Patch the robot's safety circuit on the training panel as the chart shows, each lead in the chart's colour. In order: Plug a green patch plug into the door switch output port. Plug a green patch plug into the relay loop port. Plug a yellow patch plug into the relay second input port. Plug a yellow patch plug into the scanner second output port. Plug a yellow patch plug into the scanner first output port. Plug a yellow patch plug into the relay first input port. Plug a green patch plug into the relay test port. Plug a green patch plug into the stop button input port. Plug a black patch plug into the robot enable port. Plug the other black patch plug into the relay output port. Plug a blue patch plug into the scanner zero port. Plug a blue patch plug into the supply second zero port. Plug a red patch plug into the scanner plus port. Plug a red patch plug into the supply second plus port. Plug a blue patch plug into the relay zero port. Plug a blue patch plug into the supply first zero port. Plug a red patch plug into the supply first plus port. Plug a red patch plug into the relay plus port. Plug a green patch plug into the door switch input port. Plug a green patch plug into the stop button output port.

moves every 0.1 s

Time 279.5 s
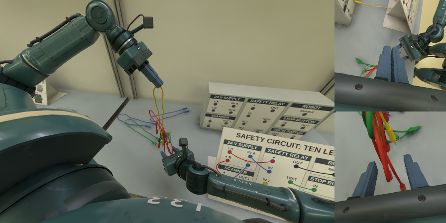C540 R502624328462554575589500545045e589577256 L496550338563576487480499402002e400540317 E537540

R495508511e490502505
R498504505e495502502
Re499500501
hold
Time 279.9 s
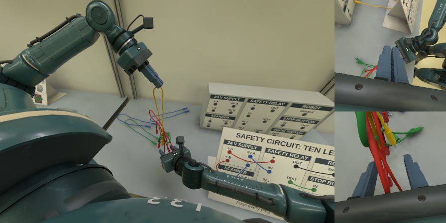C540 R501627331462554575589500545045e586578257 L496550338563576487480499402002e400540317 E537540

R500500500500500500460
R500500500500500500460
R500500500500500500461
hold
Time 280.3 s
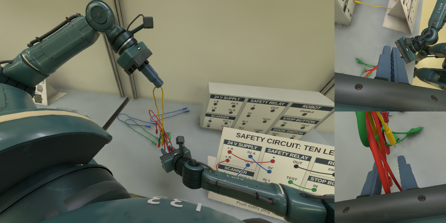C540 R501627331462554575589500545022e586577258 L496549338563576487480499402002e400540317 E537540

hold
hold
hold
hold
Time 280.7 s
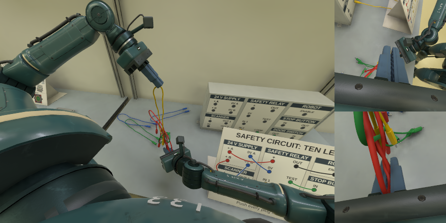C540 R501627331462554575589500545004e586577258 L496549338563576487480499402002e400540317 E537540

hold
hold
L498496500
L495492500500499499500
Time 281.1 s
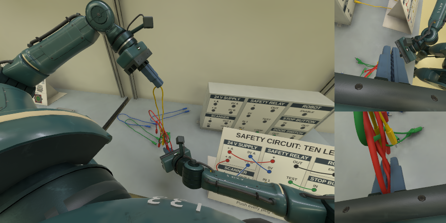C540 R501627331462554575589500545004e586577257 L496549338563576487480499402002e400540317 E537540

L491486500500497499500
L487480500500496498500
L484475501500495498500
L482472501500495498500
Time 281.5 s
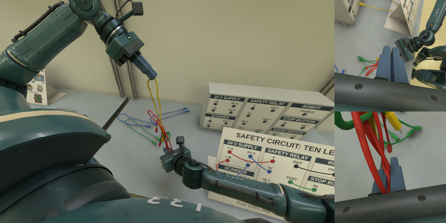C540 R501627331462554575589500545004e586577258 L491541338566575490486500401002e397539314 E537540

L481470501500495498500
L481470501500495497500
L481471501500494497500
L480472501499494497500
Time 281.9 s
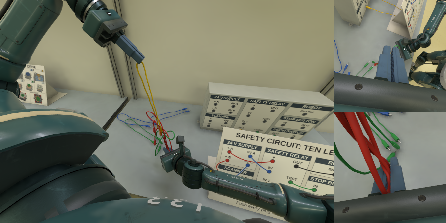C540 R501626331462554575589500545004e586577258 L483529338569572496494500400002e396538312 E537540

L477473501500494497500
L473475502500494497500
L471479502500494498500
L470481502500494498500
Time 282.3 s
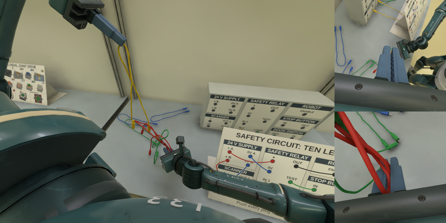C540 R501627331462554575589500545004e586577258 L472518339572569502503500400002e394537308 E537540

L469482502500494497500
L468482502500493497500
L468482501500493497500
L468482501500493497500e498502497
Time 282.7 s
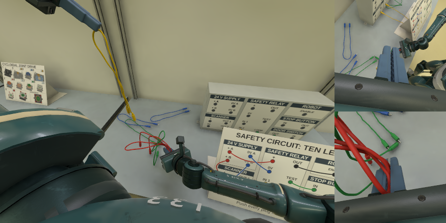C540 R501627331462554575589500545004e586577258 L458510340574566510513500401002e391537303 E537540

L468482502501494497500e500501500
L468483503501494498500e498497495
L468483502500493498500e495490488
L468482501500493497500e492486479
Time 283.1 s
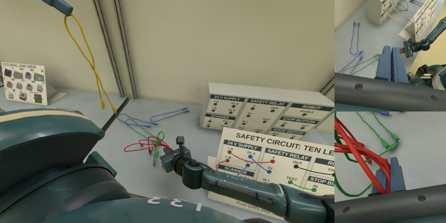C540 R501627331462554575589500545004e586578257 L444502341576563517523500403002e390535301 E537540

L468482501501493497500e491482473
L469482502501493497500e493482475
L472483502501494498500
L475486502501495498500
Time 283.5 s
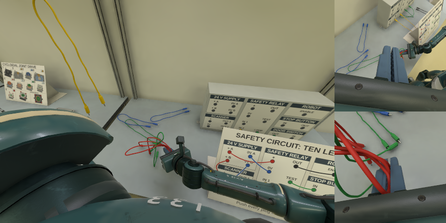C540 R501627331462554575589500545004e586578258 L431495341576560525532500405002e387528291 E537540

L483491502501496498500
L490495501
L495497500
hold
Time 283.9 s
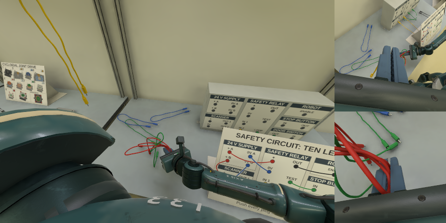C540 R501627331462554575589500545004e586578257 L426492342576558529535500406002e387526290 E537540

hold
hold
hold
hold
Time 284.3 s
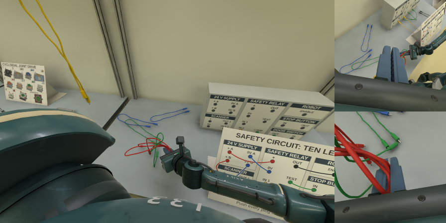C540 R501627331462554575589500545004e586578257 L426492342576558529535500406002e387526290 E537540

hold
hold
hold
hold
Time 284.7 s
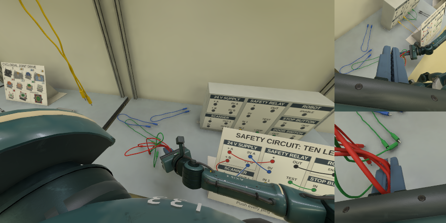C540 R501627331462554575589500545004e586578257 L426492342576558529535500406002e387526290 E537540

hold
hold
hold
hold
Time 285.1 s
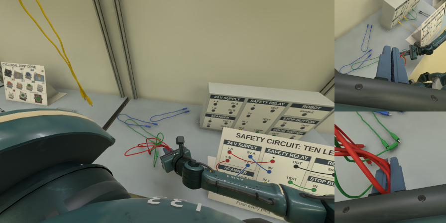C540 R501627331462554575589500545004e586578257 L426492342576558529535500406002e387526290 E537540

hold
hold
hold
hold
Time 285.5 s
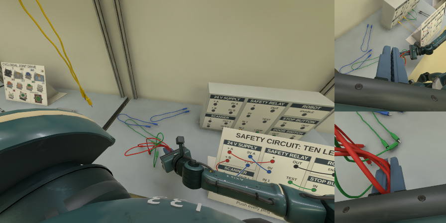C540 R501627331462554575589500545004e586578257 L426492342576558529535500406002e387526290 E537540

hold
hold
hold
L502501501500499500500
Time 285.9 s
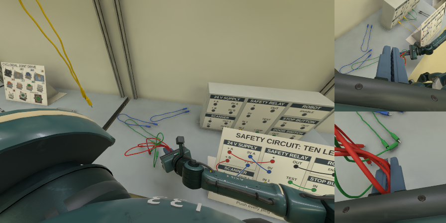C540 R501627331462554575589500545004e586578257 L426492342576558529535500406002e387526290 E537540

L505502502
L511503503500498501500
L516504505499497501500
L522506507499496501500
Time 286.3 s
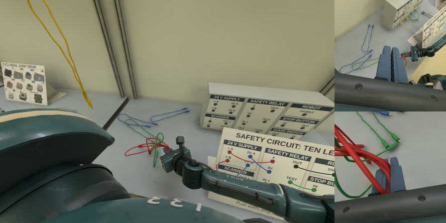C540 R501627331462554575589500545004e586578257 L430493343575559531538500408002e387527291 E537540

L526508509499495502500
L532509510499494502500e500500499
L538510512499493502500
L544513514499492503500
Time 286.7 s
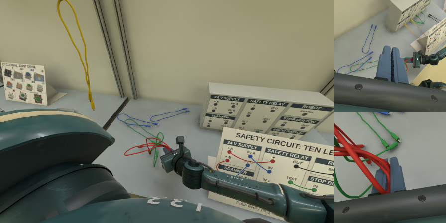C540 R501627331462554575589500545004e586578258 L443497348570562536546500411002e387526291 E537540

L550514516498491503500
L553515517498490503500
L555516517498490503500e511470503
L556516517498490503500
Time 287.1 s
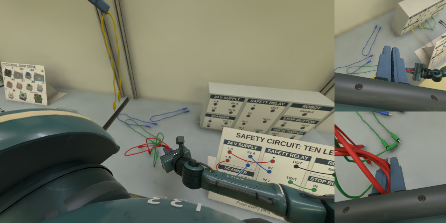C540 R501627331462554575589500545004e586578257 L465504355560567543558500419002e391518293 E537540

L556516516498490502500
L556518516498490502500
L554520514498490502500
L553521512498490502500
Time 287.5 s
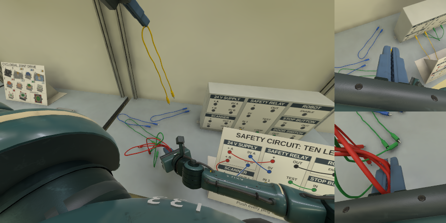C540 R501627331462554575589500545004e586578257 L489512361550571549570500428002e402498295 E537540

L553522511498491502500
L552524510497492502500e544474522
L551526508497492502500e543488533
L549528507497492501500e544494535
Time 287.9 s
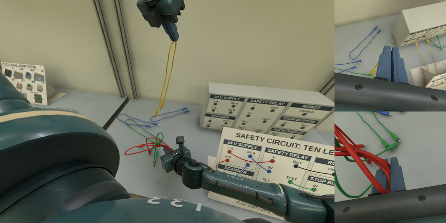C540 R501627331462554575589500545004e586577258 L511523365540575552579501438002e421486304 E537540

L549529505497492501500e547496532
L548530503498492501500e549501531
L547532503498492502500e549507531
L543533503497493501500e546513530
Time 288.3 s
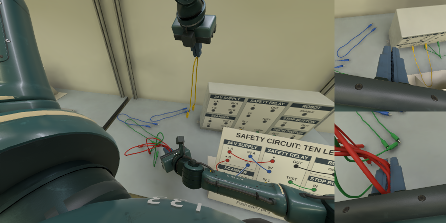C540 R501627331462554575589500545004e586577258 L532536367532579553585501448002e441486317 E537540

L538533503497495501500e540518528
L529533503498496501500e532521525
L521534503498497501500e524523522
L511535503498499501500e513527521
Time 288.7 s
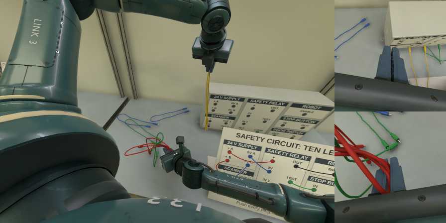C540 R501627331462554575589500545004e586577258 L545551368527581552589500454002e456495328 E537540

L503536504498500501500e504529520
L493537504498502501500e494525516
L485537504498503501500
L476539504498505500500
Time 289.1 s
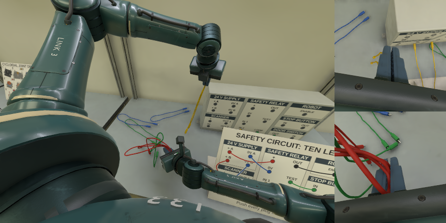C540 R501627331462554575589500545004e586577257 L542567369526583549588500452002e454505335 E537540

L469539505499506500500e471515504
L463540505499507501500
L460539505498507501500
L459540505498507501500e464517498
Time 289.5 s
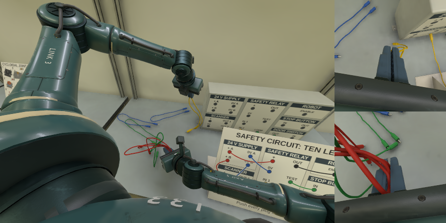C540 R501627331462554575589500545004e586577258 L527584371531584544582500443002e440513336 E537540

L459540506499508501500e466516495
L459539506499508502500e466521494
L459539505499507502500
L459540505499507501500
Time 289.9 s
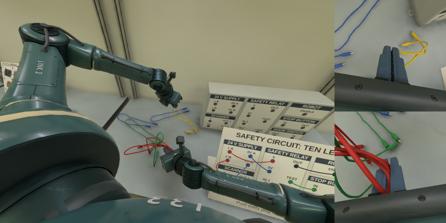C540 R501626331462554575589500545004e586577258 L510601374534586539575500434002e425522334 E537540

L459540505499508501500e473518490
L458540505499508501500e476515489
L460538506499507501500
L460539505499507501500
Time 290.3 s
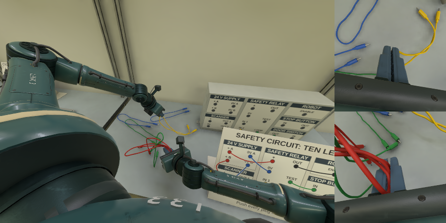C540 R501627331462554575589500545004e586577258 L492618376537587534567500426002e414530329 E537540

L461538505499507501500
L464535505499506501500
L468531505500505501500
L471528503500504502500
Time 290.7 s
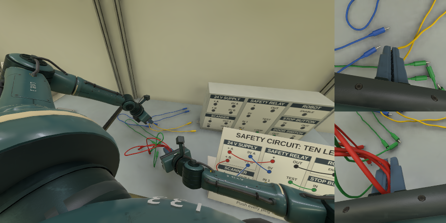C540 R501627331462554575589500545004e586577257 L476633378539587529560499420001e410535327 E537540

L475524503500504501500
L480520503500503501500e499507500
L483516502500503501500e501505501
L488512502e501503501
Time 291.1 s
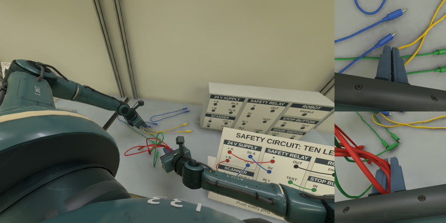C540 R501627331462554575589500545004e586578257 L467642379539588527557500418001e410539327 E537540

L492509501e501503501
L495505501e501501501
L497503501e502501502
Le502498501
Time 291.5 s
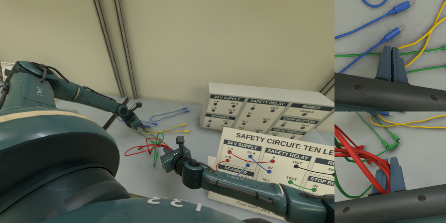C540 R501627331462554575589500545004e586577258 L464645379539588527556500417002e410540327 E537540

hold
hold
hold
L500500499
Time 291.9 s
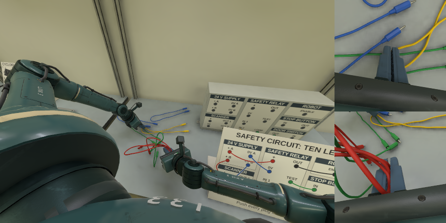C540 R501626331462554575589500545004e586577258 L464645379539588527556500417002e410539327 E537540

L500500499500500500521
L500500500
hold
hold
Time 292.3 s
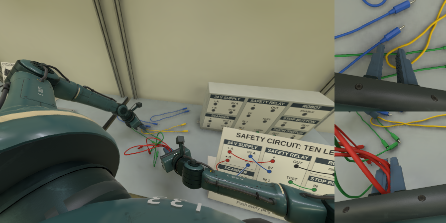C540 R501626331462554575589500545004e586577258 L464645379539588527556500417023e410539327 E537540

hold
hold
L500499500
L500495500
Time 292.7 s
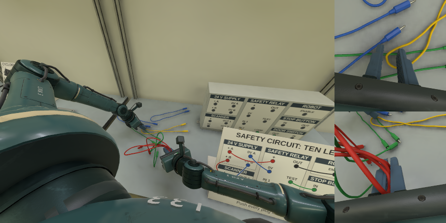C540 R501626331462554575589500545004e586577258 L464645379539588527556500417023e410539327 E537540

L501490499e498494498
L502482498500501500500e497487496
L503474496500501500508e493484492
L507468492500502500500e494477491
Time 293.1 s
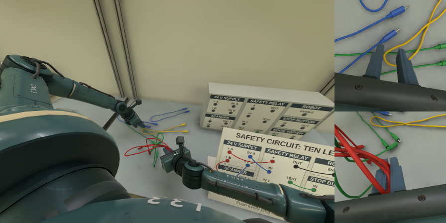C540 R501627331462554575589500545004e586578257 L465638378540588527555500417023e408535325 E537540

L512463486499503500500e500467493
L515458481500506500500e502460491
L519453473500511500500e499461485
L521450466501516499500e492469478
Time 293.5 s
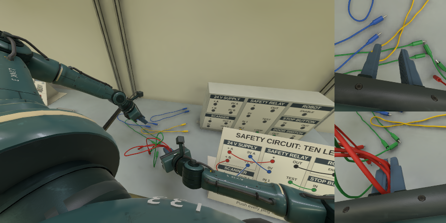C540 R501627331462554575589500545004e586577257 L471620370542588523547500412031e408519321 E537540

L520452464501521498500e484482474
L518454464501524497500e480492473
L517452462500528496500e481497474
L517449460500531495500e483500476
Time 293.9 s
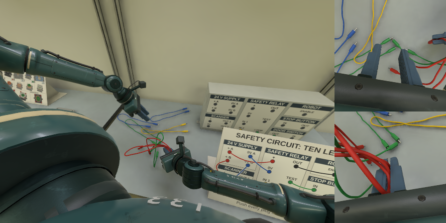C540 R501627331462554575589500545004e586577257 L479599355551586508515500401031e401513309 E537540

L517450459500532496500e487503483
L516455460499531497500e491506491
L515470467499526498500e496509501
L513487476499519498500e500511507
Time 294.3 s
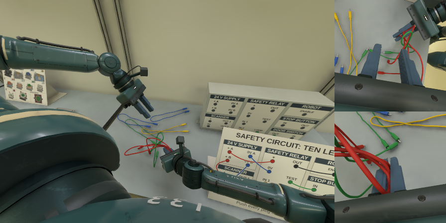C540 R501627331462554575589500545004e586578258 L485581339553583486474500404031e397515304 E537540

L511502485499511499500
L508511492
L504509497
L501504500
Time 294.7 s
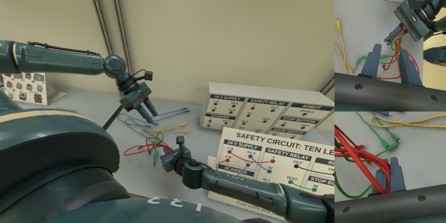C540 R501626331462554575589500545004e586577258 L489583334552583480464500407031e398518307 E537540

hold
hold
L502504498500502500514
L504509495500504500500
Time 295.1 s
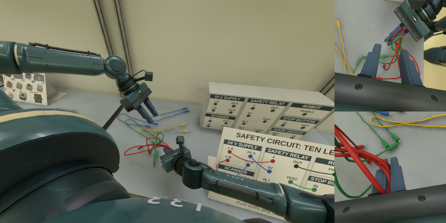C540 R501626331462554575589500545004e586577258 L489584334552583479463500407036e398518308 E537540

L508517491500507500500
L510523488500509500500
L511525487500508500500
L510522489500505500500
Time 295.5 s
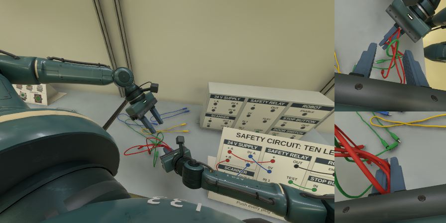C540 R501626331462554575589500545004e586577258 L493593329550583473453500412045e399528314 E537540

L510519492
L510517494
L508512496
L505508498
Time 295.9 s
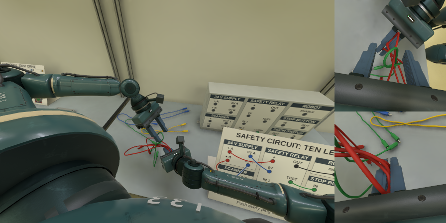C540 R501626331462554575589500545004e586577258 L497600326549583472452500412045e400540317 E537540

hold
hold
hold
L500500500500501500460
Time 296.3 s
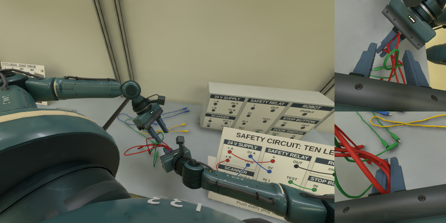C540 R501626331462554575589500545004e586577258 L497601326549583473452500412045e400542318 E537540

L500500500500501500460
L500500500500500500461
hold
hold
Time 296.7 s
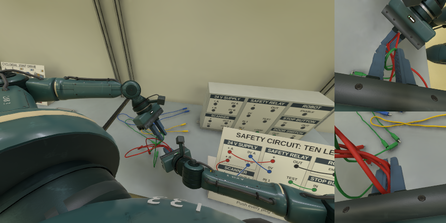C540 R501626331462554575589500545004e586577258 L497601326549583472451500413012e400542318 E537540

hold
hold
hold
hold
